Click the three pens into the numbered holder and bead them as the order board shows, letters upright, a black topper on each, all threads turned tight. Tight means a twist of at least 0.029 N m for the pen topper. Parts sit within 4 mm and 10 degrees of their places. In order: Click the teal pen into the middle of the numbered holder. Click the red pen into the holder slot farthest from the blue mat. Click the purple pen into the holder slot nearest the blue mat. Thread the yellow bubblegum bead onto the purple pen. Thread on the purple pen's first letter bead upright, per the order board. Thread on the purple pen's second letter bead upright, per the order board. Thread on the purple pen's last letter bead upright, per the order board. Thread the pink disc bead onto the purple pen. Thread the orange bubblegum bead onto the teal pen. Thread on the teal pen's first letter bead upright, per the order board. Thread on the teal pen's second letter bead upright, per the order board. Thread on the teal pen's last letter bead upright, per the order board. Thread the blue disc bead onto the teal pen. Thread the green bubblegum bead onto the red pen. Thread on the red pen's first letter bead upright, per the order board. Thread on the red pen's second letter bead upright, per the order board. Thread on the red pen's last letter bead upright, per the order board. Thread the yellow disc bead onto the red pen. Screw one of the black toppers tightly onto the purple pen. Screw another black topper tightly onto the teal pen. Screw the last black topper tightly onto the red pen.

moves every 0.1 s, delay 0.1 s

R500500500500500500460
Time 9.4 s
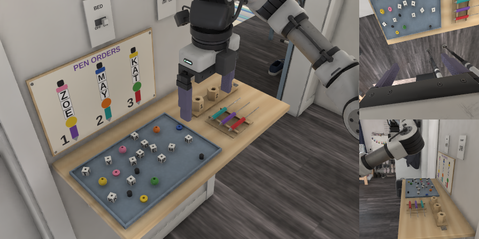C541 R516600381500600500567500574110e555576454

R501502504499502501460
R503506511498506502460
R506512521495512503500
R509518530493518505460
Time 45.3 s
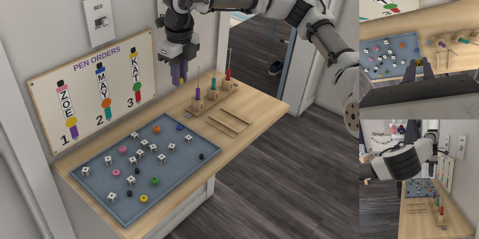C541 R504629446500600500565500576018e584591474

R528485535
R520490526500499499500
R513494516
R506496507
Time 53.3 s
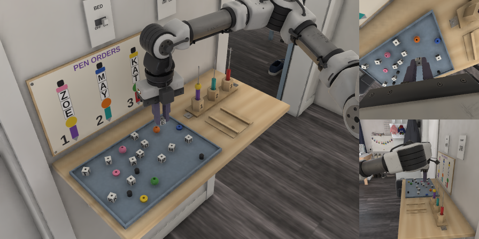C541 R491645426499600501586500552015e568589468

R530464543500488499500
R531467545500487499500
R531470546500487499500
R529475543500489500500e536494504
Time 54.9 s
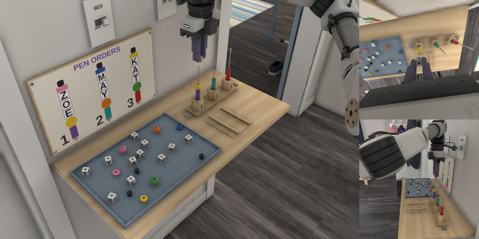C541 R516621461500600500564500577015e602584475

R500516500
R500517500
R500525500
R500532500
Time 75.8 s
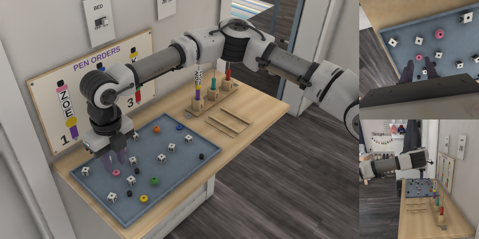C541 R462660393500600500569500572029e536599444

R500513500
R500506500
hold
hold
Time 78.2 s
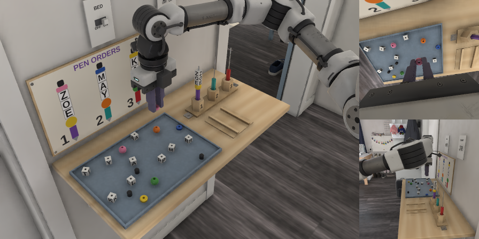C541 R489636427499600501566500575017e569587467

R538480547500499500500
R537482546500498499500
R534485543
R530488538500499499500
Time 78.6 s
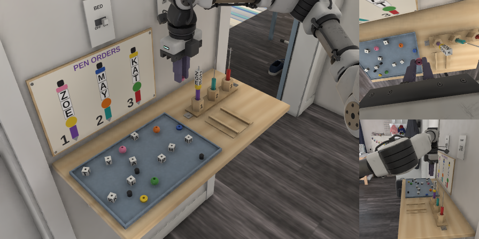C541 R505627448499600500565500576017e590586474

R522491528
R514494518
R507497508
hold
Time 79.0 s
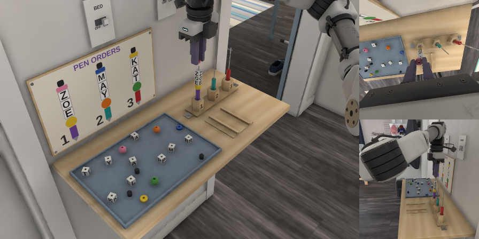C541 R515623460500600500564500577017e601586476

hold
hold
hold
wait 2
R500505500
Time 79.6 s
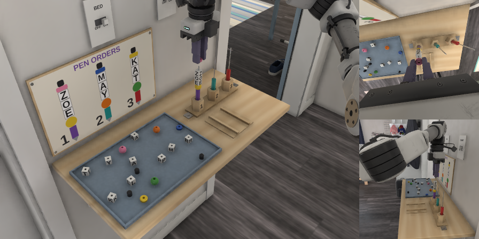C541 R516623461500600500564500577017e602586476

R500510500
R500512500
R500511499
R500511499
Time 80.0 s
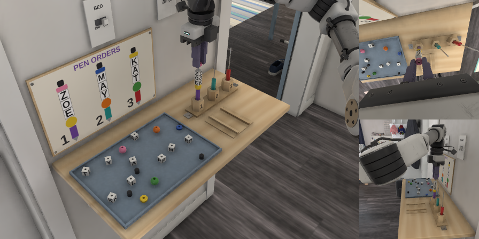C541 R516627461500600500564500577017e602588476

R500510500
R500506500
hold
hold
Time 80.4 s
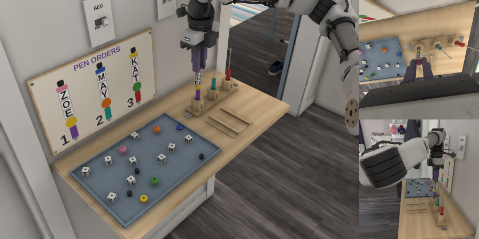C541 R516630461500600500564500577017e602589477

R500500500500499500512
hold
hold
hold
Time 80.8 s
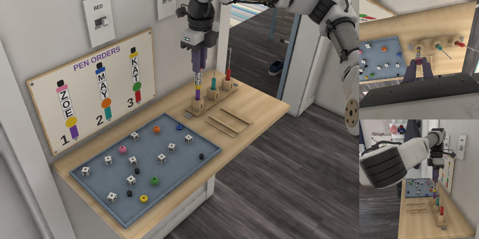C541 R516630461500600500563500577017e602590477

hold
hold
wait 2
R499490500
R498481499
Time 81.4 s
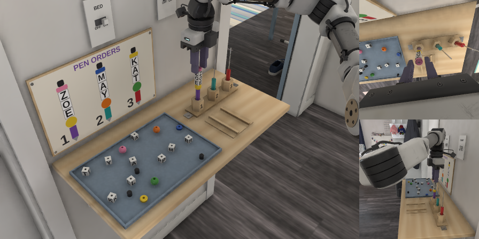C541 R516629461500600500563500577029e602589476

R490484491500501500500
R480496483500502500500
R471516476500502500500
R466534471500502500500
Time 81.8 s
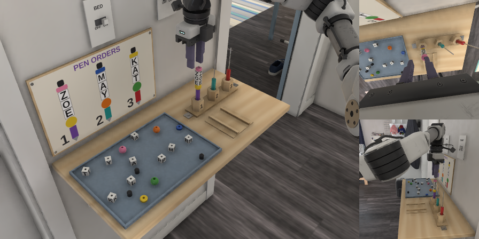C541 R511624457500600500565500576029e597586475

R464543469500502500500
R464544468500503500500
R466542469500503501500
R469538473500502501500
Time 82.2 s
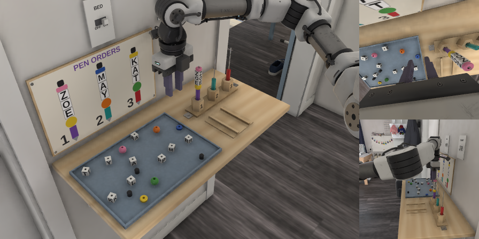C541 R496641444501600500567499574029e580592473

R477528480
R485518487500501501500
R493509494
hold
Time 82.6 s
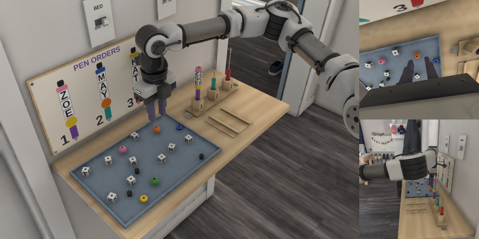C541 R486654434500600501569499572029e568598470

hold
hold
hold
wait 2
R500506500
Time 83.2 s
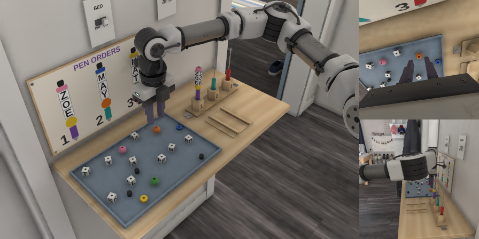C541 R485655434500600501569500572029e568598470

R500513500
R500520500
R500522500
R500518500
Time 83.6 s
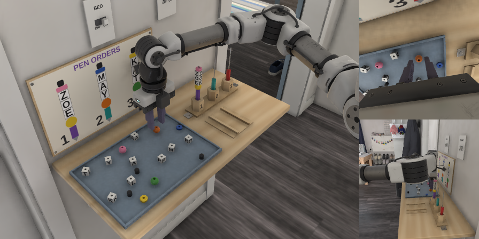C541 R485661434500600500569500572029e567601470

R500512499
R500506500
R500502500
hold
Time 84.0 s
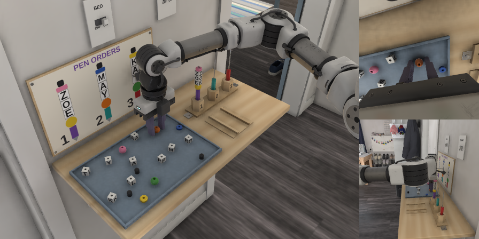C541 R485666434500600501569500572029e567603470

R500500500500500500471
hold
hold
hold
hold
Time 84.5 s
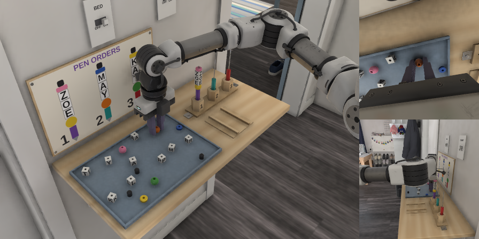C541 R485666434500600501569500572018e567603470

hold
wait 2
R500491500
R502481501
R510470506
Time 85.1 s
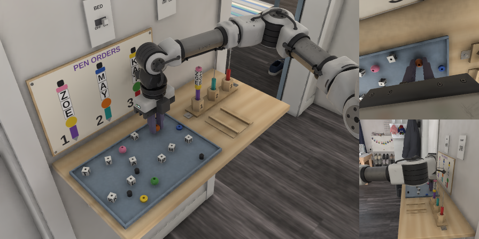C541 R485663434500600501569500572018e567603470

R519463511500499500500
R527458516
R533458520500498499500
R536458522
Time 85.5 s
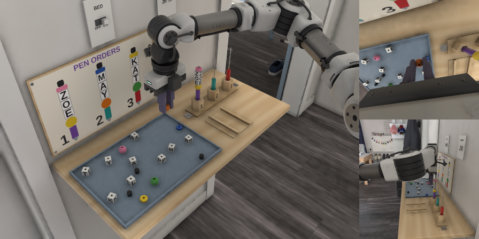C541 R494646439499600501568500573018e576595473

R537458522500499499500
R538460524500498499500
R538464529
R537472536499498500500
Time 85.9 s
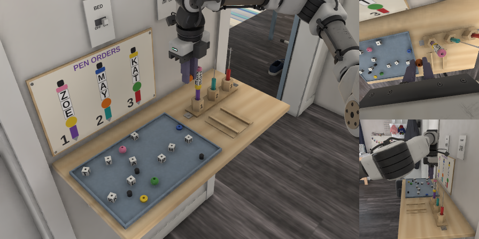C541 R510629450500600501566500575018e593587475

R535480542
R530490543500498499500
R524498539e526501499
R516503529e520495497
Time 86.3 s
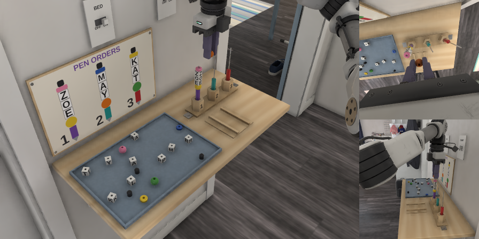C541 R525621467500600500564500577018e610587476

R510503519e514488495
R504501510e508490496
hold
hold
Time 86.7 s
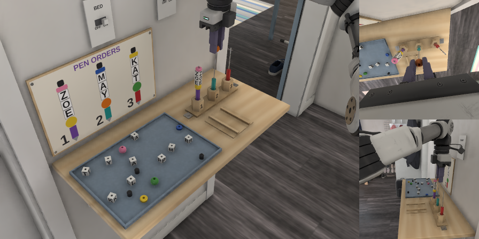C541 R529622475500600500564500577018e616584475

hold
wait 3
R500506499
R500512499
R501514499
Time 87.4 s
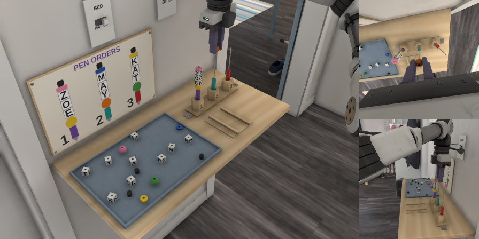C541 R528623474500600500564500577018e616584475

R501514500
R500520500
R500527500
R500532500
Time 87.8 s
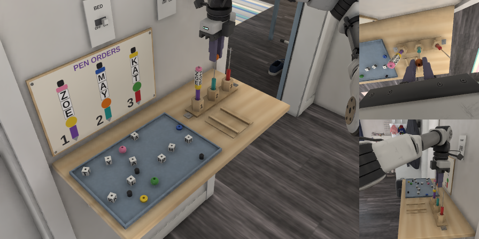C541 R529630474500600500564500577018e617588476

R500532500
R500527500
R500519500
R500509500
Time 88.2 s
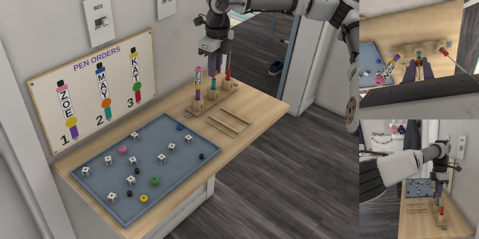C541 R529644474500600500564499577018e618594477

R500503500
hold
hold
R500500500500499500511
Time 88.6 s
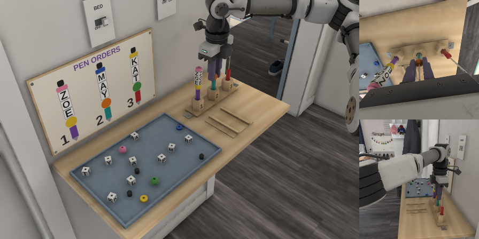C541 R529646474500600500564499577018e618595478

hold
hold
hold
hold
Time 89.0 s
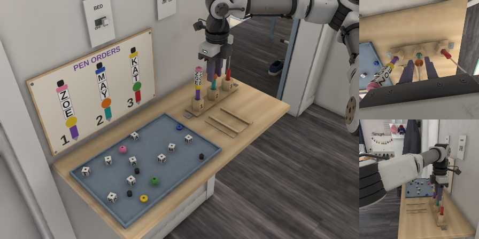C541 R529646474500600500563499577029e618595478

hold
R500490500
R500478500
R500465500
R500455500
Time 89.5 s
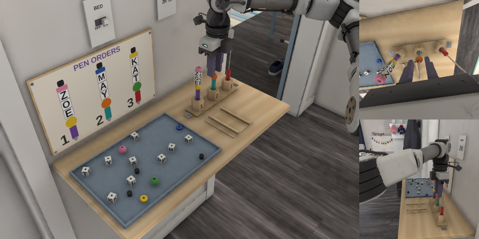C541 R529640474500600500563500577029e618593477

R499449499500501500500
R495450496
R485464486500503500500
R473481474500505500500
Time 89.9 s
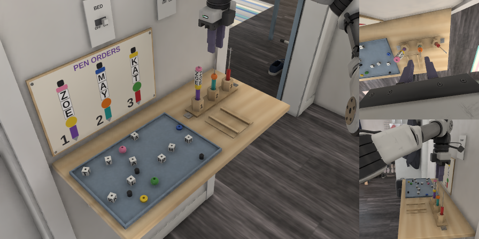C541 R527619473500600500565500576029e615583475

R464499465500507500500e464486495
R458512460500509500500
R457520459500509500500
R457524459500509500500
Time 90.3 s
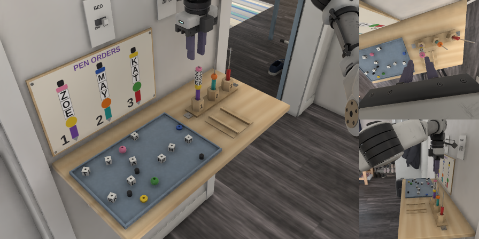C541 R511619457500600501573499568029e600578472

R457526459500509501500
R458526460500509501500
R458526460500509501500
R457526459500509501500
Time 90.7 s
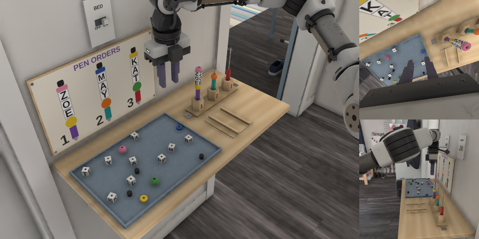C541 R492630439500600501582499558029e580579469

R458527459500509500500
R458527460500509500500
R457526460500509501500
R458526460500509501500
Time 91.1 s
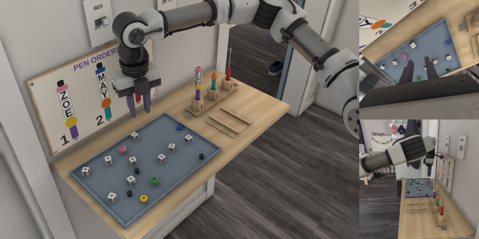C541 R474642421501600501589499546029e558584459

R461524463500509501500
R466521468500508501500
R475515477500505501500
R484510486500503501500
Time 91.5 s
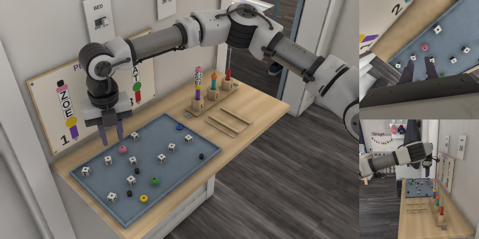C541 R458651406501600501594499535029e540590446

R492505493
R498502498
hold
hold
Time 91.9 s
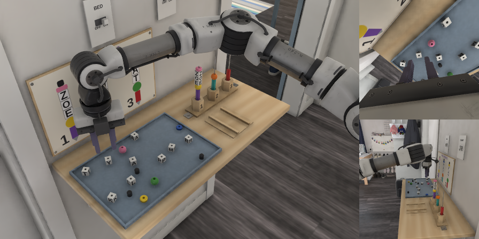C541 R455653403500600501594500533029e536592442

hold
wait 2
R500507500
R500514500500501500500
R500520500
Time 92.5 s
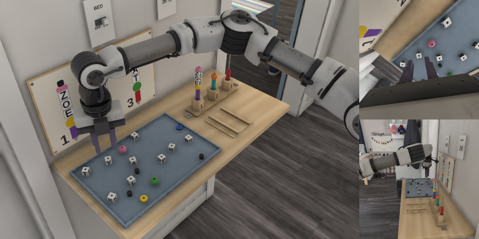C541 R455654403500600501594500533029e536593442

R500521500
R500518500
R500513500
R500506500
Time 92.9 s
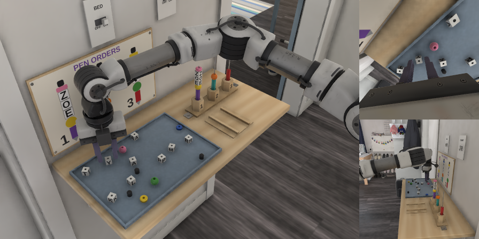C541 R455663403500600501595500532029e536597443

hold
R500500500
R500500500500500500471
hold
hold
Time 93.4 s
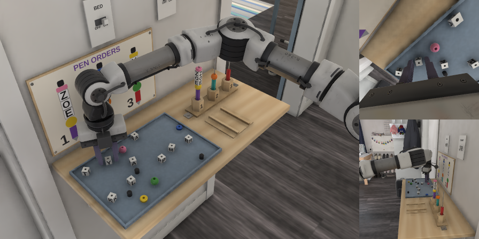C541 R455664403500600501595500532029e536597443

hold
hold
hold
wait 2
R501490501
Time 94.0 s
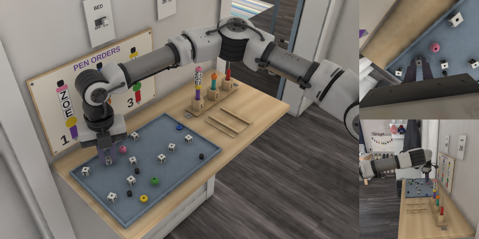C541 R455664403500600501595500532015e536597443

R503480503
R514473512500497500500e515481512
R527471522500495500500
R538472530499493500500
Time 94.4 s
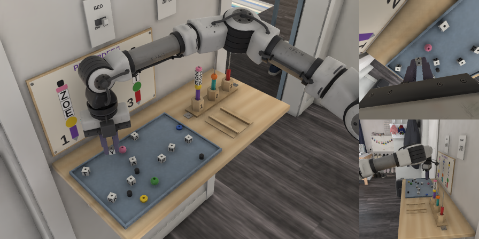C541 R459655407499600501594500535015e539593445

R545475535499491499500
R548476537500491499500
R548476537500491499500
R548476537500490499500e550498528
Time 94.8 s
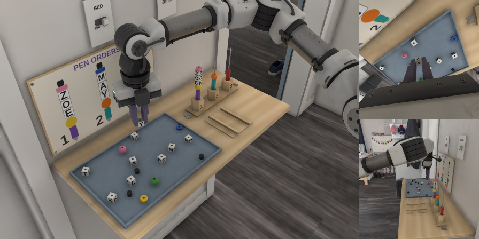C541 R478644422499600500589501546015e557585460

R547476537500490499500e550505526
R547476538500491499500
R548476538500491499500
R548476537500491499500
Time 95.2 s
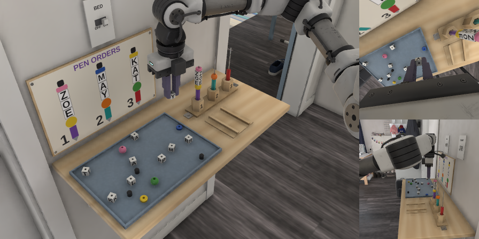C541 R499634438499600500581501558015e580584471

R547477538500491499500
R544479542500490499500e552494503
R541482546500490499500e547496500
R533487547500491499500e537503501
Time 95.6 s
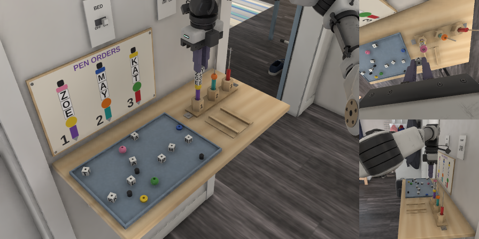C541 R519624456499600500572500570015e603582474

R525493545500492499500e526507501
R515497535500494500500
R508499522501497500500
R503500511
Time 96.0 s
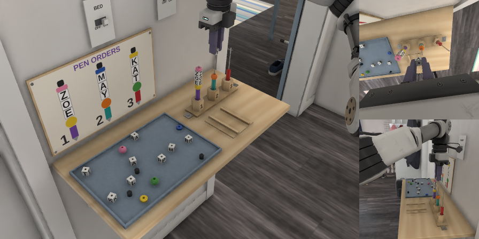C541 R528621473500600500564500577015e615585475

hold
hold
hold
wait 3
R501506500
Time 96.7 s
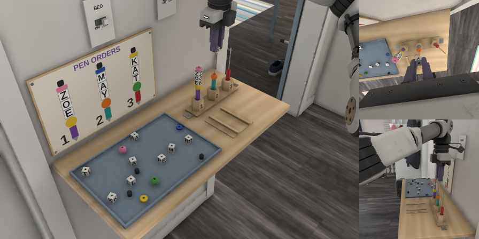C541 R529621474500600501564499577015e616585475

R501512499
R500516499
R500518500
R500525500
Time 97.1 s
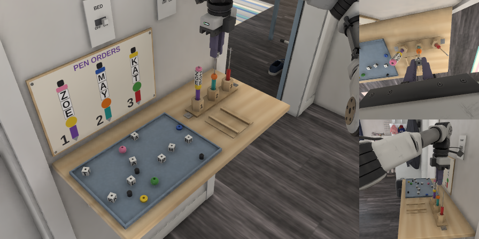C541 R529627474500600501564499577015e617587475

R500531500
R500529500
R500522500
R500512500
